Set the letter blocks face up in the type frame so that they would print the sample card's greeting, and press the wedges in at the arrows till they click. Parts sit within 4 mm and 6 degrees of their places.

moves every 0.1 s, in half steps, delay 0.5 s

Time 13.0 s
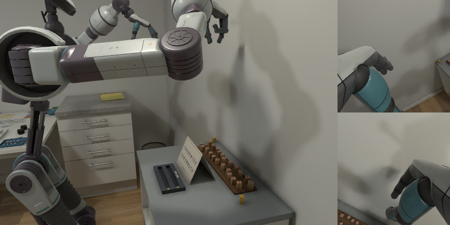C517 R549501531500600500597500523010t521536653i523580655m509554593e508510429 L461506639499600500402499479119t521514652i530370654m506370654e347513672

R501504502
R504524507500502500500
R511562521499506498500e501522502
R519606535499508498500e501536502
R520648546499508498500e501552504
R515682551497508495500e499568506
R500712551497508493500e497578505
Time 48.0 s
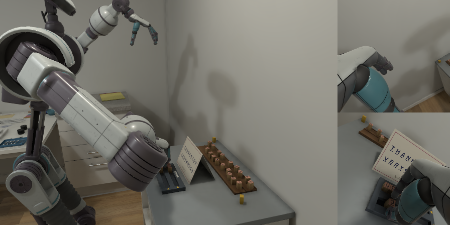C517 R484636507504600501599496515011t521536653i523580655m509554593e477570389 L462506639499600500402499479119t521514652i530370654m506370654e347513672

R622420512500504502500e526440504
R635462511500506502500e518462504
R639484510500506500500e514476509
R639504510500506498500e515486516
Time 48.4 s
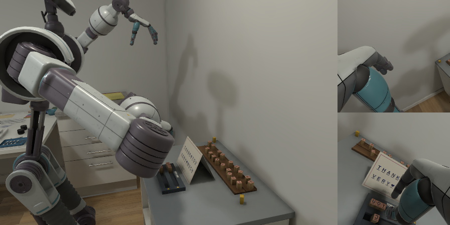C517 R492611507504600501599496514011t521536653i523580655m509554593e484558389 L461506639499600500402499479119t521514652i530370654m506370654e347513672

R639522510500506498500e515498522
R639550510503506497500e512512527
R637580509503506497500e510528535
R624608506e507540541
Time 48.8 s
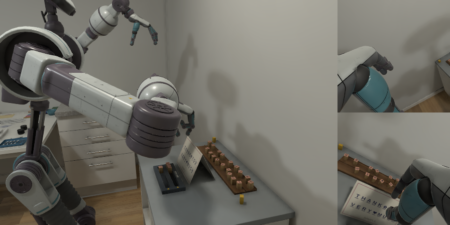C517 R519599509502600500599498510011t521536653i523580655m509554593e488548390 L461506639499600500402499478119t521514652i530370654m506370654e347512672

R605618506501504496500e504546544
R575604503e500542537
R541582501501502496500e497536524
R516552502e495524511
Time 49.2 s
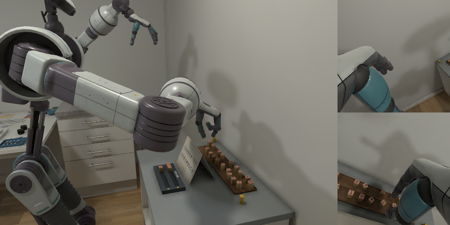C517 R548609511502600500600498506011t521536653i523580655m509554593e492550397 L461506639499600500402499478119t521514652i530370654m506370654e347513672

R502524500
hold
R498502500
hold
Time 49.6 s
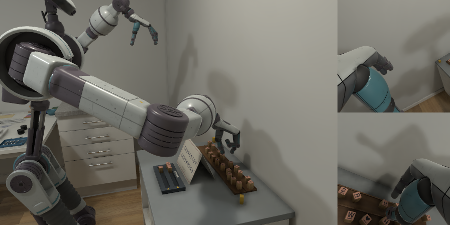C517 R565629512502600500600498503011t521536653i523580655m509554593e493558405 L462506639499600500402499479119t521514652i530370654m506370654e347513672

hold
R506502501
R510504502
R512510503
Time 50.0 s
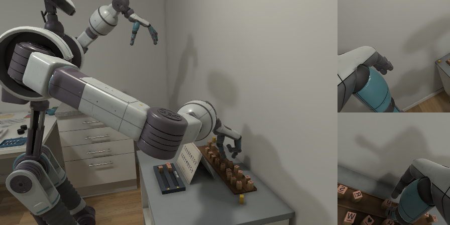C517 R565632512503600500600497503011t521536653i523580655m509554593e492559405 L461506639499600500402499479119t521514652i530370654m506370654e347513672

R510518502500498500500
R506524499
R502526499t500502500i500497500
R500522500t500506500i500494500
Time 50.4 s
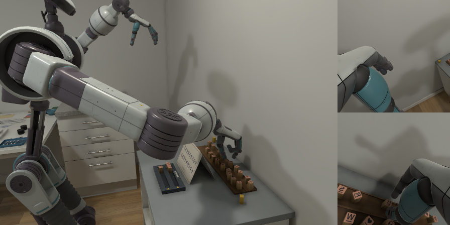C517 R566633512503600500600497503011t521536653i523580655m509554593e492559406 L461506639499600500402499479119t521514652i530370654m506370654e347513672

R500516500i501494500
Rt500505500i501494500
R500502500t500501499i500498499
Rt501506498i501494498m500500498
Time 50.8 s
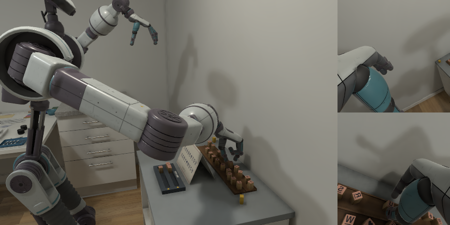C517 R568637513503600500600497504010t521537653i523580655m509554593e492561407 L462506639499600500402499479119t521514652i530370654m506370654e347513672

Rt501510497i501490497m500499496
R500496500t502513496i502488496
R500474500m500500496
R500444500m500500496e509472490
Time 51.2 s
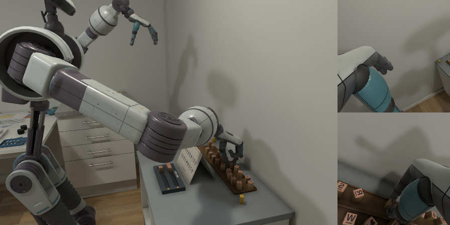C517 R568639513503600500600497504004t521540654i524575656m509554593e492562407 L461506639499600500402499479119t521514652i530370654m506370654e347513672

R496404499m500500496e512454482
R484376498m500500496e512444476
R458362496500498500500e506440466
R427366489m500500496e500444457
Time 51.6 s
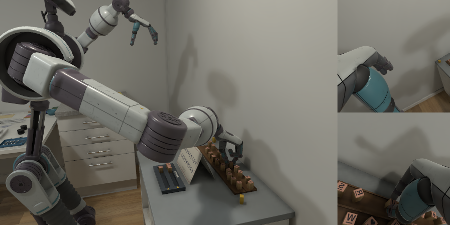C517 R568638513503600500600497504002t521542653i524574655m509553589e492562407 L462506639499600500402499479119t521514652i530370654m506370654e347513672

R393394485500496502500e489458450
R371428482499494504500m500500496e483474451
R359464481499494504500e477488456
R355492481499494506500m500501498e476502462
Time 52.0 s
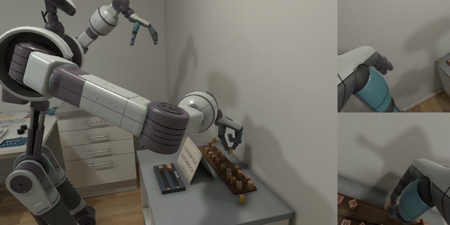C517 R564614512504600500600496505002t521542653i524574655m509554584e494551402 L462506639499600499402499479119t521514652i530370654m506370654e347513672

R353516480497494505500e475514467
R353538480497494503500e475526474
R355568480499494504500e471542477
R359596481499494504500e467560484
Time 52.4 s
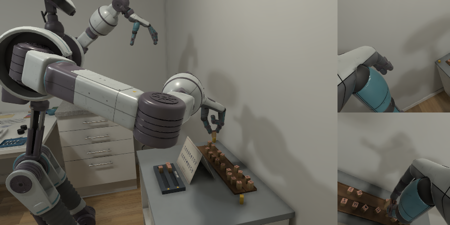C517 R539597509505600501600495508002t521542653i524574655m509554580e490545391 L461506639499600499402499479119t521514652i530370654m506370654e347513672

R377612484499494504500e463568489
R400612487e464566494
R436592491500498502500e472550498
R466564496500498502500e482530500
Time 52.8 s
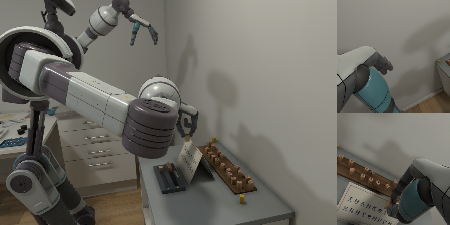C517 R509604505503600501599497512002t521542653i524574655m509555579e484550385 L461507639499600499402499479119t521514652i530370654m506370654e347513672

R488534499
R496512499
hold
hold
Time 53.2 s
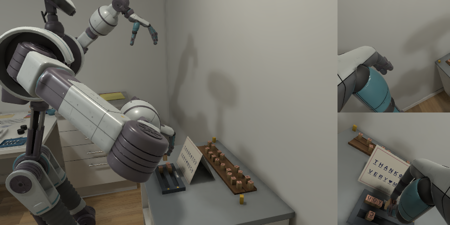C517 R488626502502600501599498515002t521542653i524574655m509555579e477563383 L461506639499600500402499479119t521514652i530370654m506370654e347513672

R500504500500500498500
R500510500
R498516500499498496500
R500520500499498494500
R498524501
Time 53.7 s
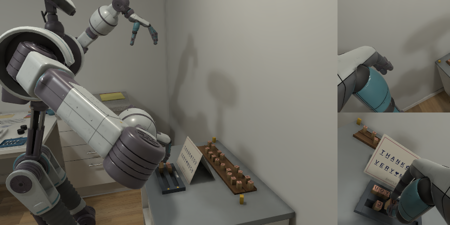C517 R486630502502600500599498515002t521542653i524574655m509555579e476565383 L461506639499600500402499479119t521514652i530370654m506370654e347513672

R498526501
R500526502
R500524502t501508498i501491498m500501500
R500518502t500503499i500497499e501502504
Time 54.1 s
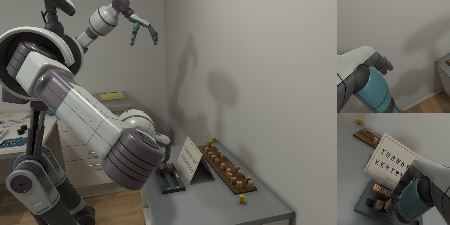C517 R486633502504600500599496516002t521542653i524574655m509555579e475567383 L461506639499600500402499479119t521514652i530370654m506370654e347513672

R498510501t500499500i500501500m500499500e503500503
Rm500499500
R496502499t500499500i500501500
hold
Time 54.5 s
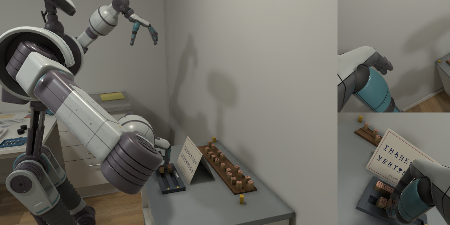C517 R486638502505600500599495516002t521542653i524574655m509555579e474570384 L461506639499600500402499479119t521514652i530370654m506370654e347513672

Rt501497500i500502500
Ri500503500
Rt500498500
Rt500499500m500500505
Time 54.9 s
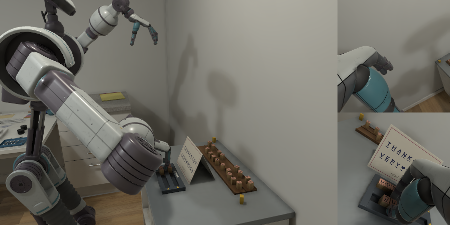C517 R486640502505600500599495516005t521540653i524576655m509554579e474570384 L462506639499600500402499479119t521514652i530370654m506370654e347513672

R500494500t500499500m500500507
R500472500m500499509
R502444499m500500503
R509406496m500500503e520458492
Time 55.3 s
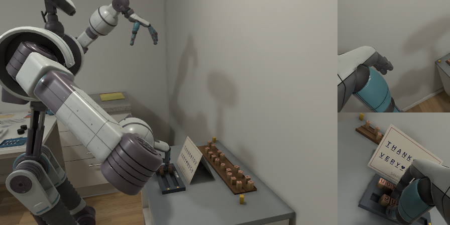C517 R485640502505600500599495516009t522538653i524579655m509554579e474570384 L461506639499600500402499479119t521514652i530370654m506370654e347513672

R522378493m500500503e526436487
R549360485500496502500m500499504e523414472
R576362475500494502500m500500503e510400457
R605382463500492502500m500501503e493402443
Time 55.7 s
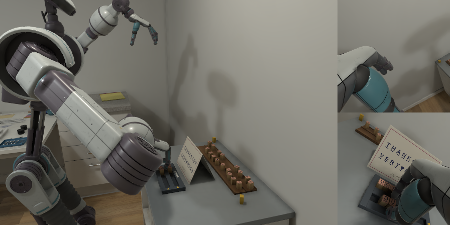C517 R485636502505600501599495516009t521537653i524580655m509554587e474568383 L462506639499600500402499479119t521514652i530370654m506370654e347513672

R625406455500490500500e477412439
R637450450500490502500e470438446
R641480449500490500500e471458456
R641500449502490500500e477474468
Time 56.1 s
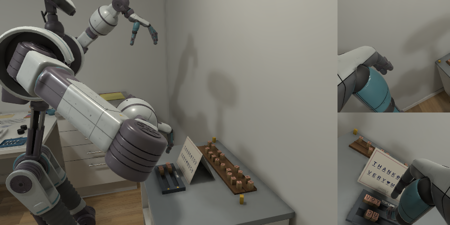C517 R492611500505600501598495518009t521537653i524580655m509553590e478552378 L461506639499600500402499478119t521514652i530370654m506370654e347513672

R641514449502490500500e484484480
R641540449502490500500e492498492
R641568449502490499500e501512504
R635600447500490498500e510528517
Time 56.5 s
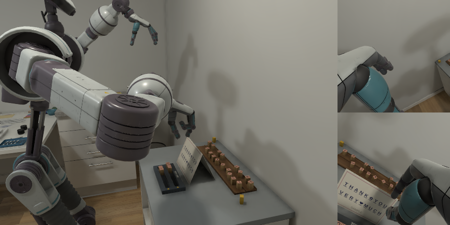C517 R518595490504600500597496525010t521537653i524580655m509554593e474538367 L461506639499600500402499479119t521514652i530370654m506370654e347513672

R628614452500490498500e516536526
R606620461500492498500e517538531
R577614471501494496500e516540530
R545588482e509534523
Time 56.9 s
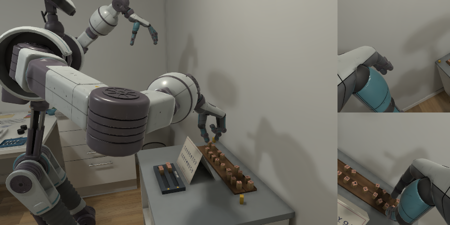C517 R547599480502600501595497532010t521537653i524580655m509554593e473537366 L461506639499600500402499478119t521514652i530370654m506370654e347513672

R521560490
R505530495
hold
R500502500
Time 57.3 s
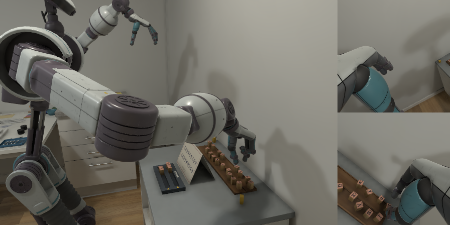C517 R570619472502600501592498538010t521537653i524580655m509554593e476542371 L462506639499600500402499478119t521514652i530370654m506370654e347513672

hold
hold
hold
R504502501
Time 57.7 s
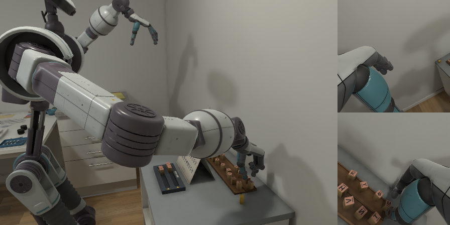C517 R576632469503600501592497539010t521537653i524580655m509554593e477547374 L461506639499600500402499479119t521514652i530370654m506370654e347513672

R507504504500498500500
R509512504
R509520504500498500500
R506524501
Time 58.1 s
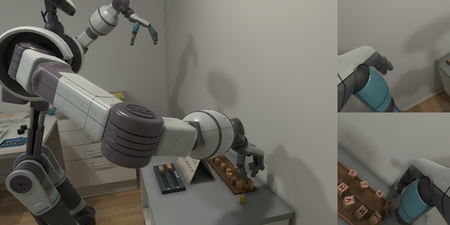C517 R576632469503600501592496539010t521537653i524580655m509554593e477547374 L461506639499600500402499479119t521514652i530370654m506370654e347513672

R502524500i500498500
R500520500t500504500i500494500
R500516500
Ri500494500
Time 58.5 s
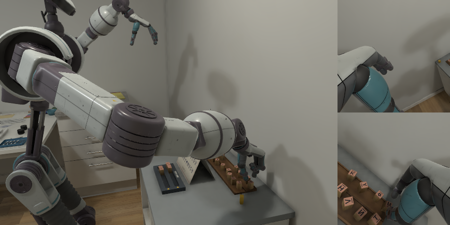C517 R578634470503600501592496540010t521537653i524580655m509554593e478548376 L461506639499600500402499478119t521514652i530370654m506370654e347513672

Rt500500501i500499500
Rt500503499i501495498m500500499
Rt501508498i502491497m500500496
R500498500t501512496i502488496
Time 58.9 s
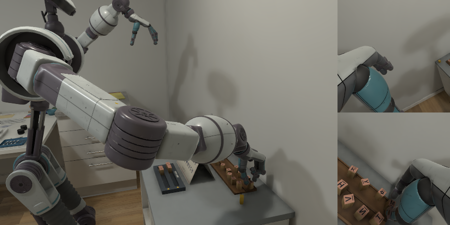C517 R578639470503600501591496540007t521538653i524576655m509554593e478550377 L461506639499600500402499479119t521514652i530370654m506370654e347513672

R500474500m500500496
R500444500m500500496
R496404501m500500496e499454479
R486376505m500500496e498442475
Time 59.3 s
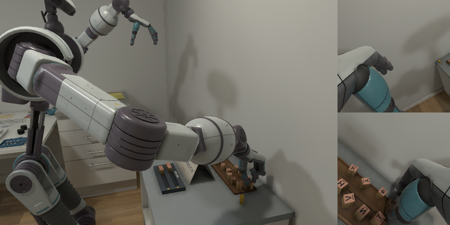C517 R578639470503600501591496540005t521539653i524574655m509554592e478550377 L461506639499600500402499479119t521514652i530370654m506370654e347513672

R467360511500502502500t502511497m500500496e491440469
R438366518500504502500e483450467
R405394529500508502500m500500496e479464466
R381428536500510502500e478476470
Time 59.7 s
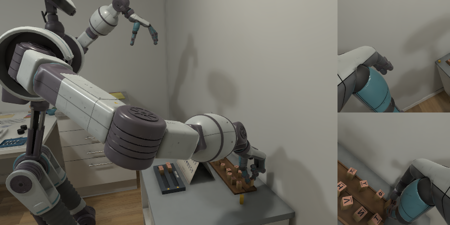C517 R578631470504600502591496540003t521540653i524573655m509554587e478546375 L462506639499600500402499479119t521514652i530370654m506370654e347513672

R363468540499512504500e480494479
R359486541500512502500m500501498e485502486
R357500543499512504500e493510494
R355506542499510504500e501516504
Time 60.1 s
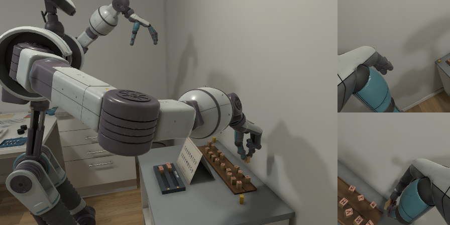C517 R569604473504600501592495538003t521540653i524573655m509555582e474535368 L462506639499600499402499479119t521514652i530370654m506370654e347513672

R356514544500510502500e507524514
R356536544498512501500e516538526
R359568543497512503500e522562540
R365596540499510504500e518582547
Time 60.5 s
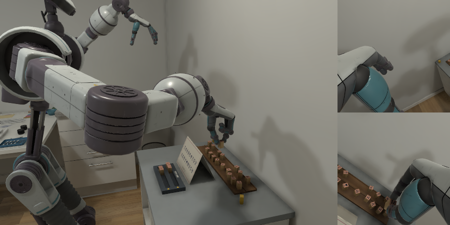C517 R541597481504600501595496530004t521540653i524573655m509555579e471535364 L461506639499600499402499479119t521514652i530370654m506370654e347513672

R386614533500508502500e509592547
R412612525500508502500e502586544
R445590516e495564532
R472564508e492538517
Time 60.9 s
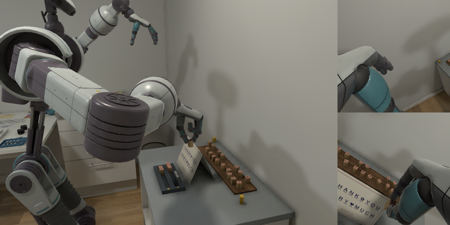C517 R511602490504600501597496522004t521540653i524573655m509556579e473543368 L461506639499600500402499478119t521514652i530370654m506370654e347512672

R489534504
hold
hold
hold
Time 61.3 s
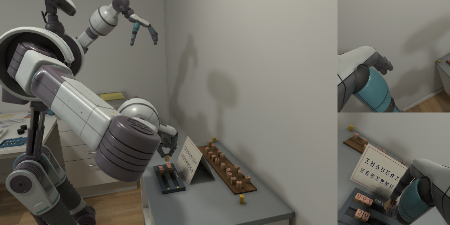C517 R490624496502600501599498516004t521540653i524573655m509556579e474560377 L462506639499600500402499479119t521514652i530370654m506370654e347513672

hold
R500504498
R502508499499500498500
R500516500499502498500
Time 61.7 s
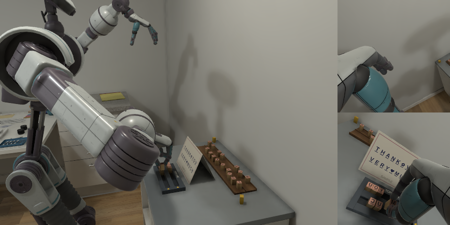C517 R487630497502600501599498516004t521540653i524573655m509556579e473562377 L461506639499600500402499479119t521514652i530370654m506370654e347513672

R500520502500502498500
R500524502
R500526502
R500526502
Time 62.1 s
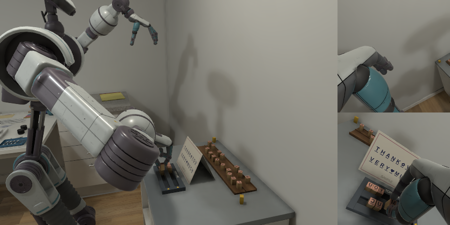C517 R488631497503600500599497516004t521540653i524573655m509556579e473563377 L461506639499600500402499479119t521514652i530370654m506370654e347513672

R500522502t502508498i501492498
R500516500t500503499i500497499
R500512500t500499500i500501500e501500502
R500506500
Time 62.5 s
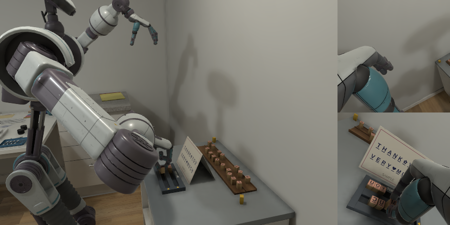C517 R488636497503600500599497515004t521540653i524573655m509556579e472566378 L461506639499600500402499479119t521514652i530370654m506370654e347513672

Rt500499500i500501500
Rt500499500i500501500
Rt500497500i500502500
Ri500502500
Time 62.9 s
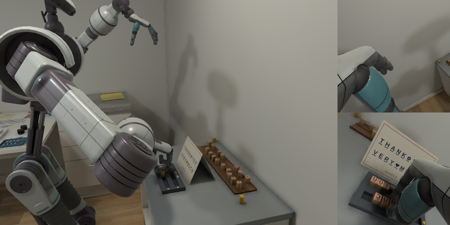C517 R488640497503600501599496515005t521539653i524574655m509556579e471567379 L461506639499600500402499479119t521514652i530370654m506370654e347513672

R500492500i499503500m500500502
R500468500t501500500i499503500
R501436504t500501500m500499509
R502398519i500502500m500499505e533468516
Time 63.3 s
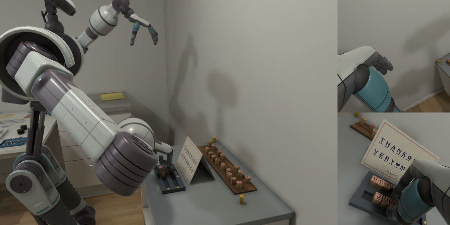C517 R488640497504600501599496515008t521537653i524576655m509556579e472567379 L461506639499600500402499479119t521514652i530370654m506370654e347513672

R505372538500502500500m499499509e554464541
R517362561498506500500m499500507e571468576
R530374581498512501500e580476607
R547408599498516501500e579488629
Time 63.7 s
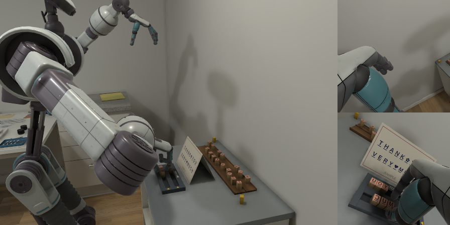C517 R488633498504600501599496515011t521536653i523579655m509555582e472565378 L462506639499600500402499479119t521514652i530370654m506370654e347513672

R557446608498518501500m500500501e569502637
R565474610498520500500e555508634
R571490603500520498500m500500501e540508620
R574500587500520498500e528504601
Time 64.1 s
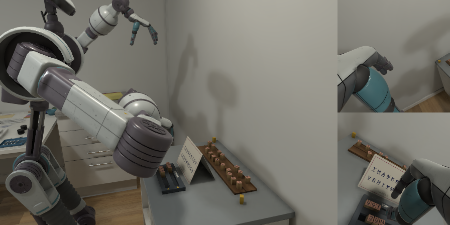C517 R491606509504600501599496511010t521536653i523580655m508554592e485558392 L461506639499600500402499478119t521514652i530370654m506370654e347512672

R580500564500520498500e520500574
R588500529500520498500e510494537
R597506496500522498500e503492505
R603518471501522496500e498494483
